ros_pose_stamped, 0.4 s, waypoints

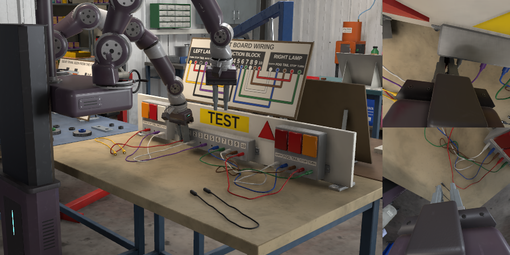R 332 -378 262, 10 10 -99, 70 -71 0, 21. L 515 -11 60, 22 0 -97, -1 -100 -1, 11. Base. Camera -802 -1442 530, 67 71 -21, 73 -69 0
right_pose: {position: {x: 0.3320, y: -0.3780, z: 0.2621}, orientation: {x: -0.923, y: -0.379, z: -0.066, w: 0.026}}
right_gripper: {position: 0.0210}
left_pose: {position: {x: 0.5149, y: -0.0106, z: 0.0598}, orientation: {x: -0.994, y: 0.003, z: -0.113, w: 0.003}}
left_gripper: {position: 0.0109}
base: {forward: 0.0000, left: 0.0000, turn_left: 0.000}

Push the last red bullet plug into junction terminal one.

right_pose: {position: {x: 0.3305, y: -0.3780, z: 0.2625}, orientation: {x: -0.923, y: -0.379, z: -0.067, w: 0.026}}
left_pose: {position: {x: 0.5304, y: -0.0113, z: 0.0619}, orientation: {x: -0.993, y: 0.002, z: -0.120, w: 0.000}}
left_gripper: {position: 0.0000}
base: {forward: -0.0002, left: 0.0000, turn_left: 0.000}
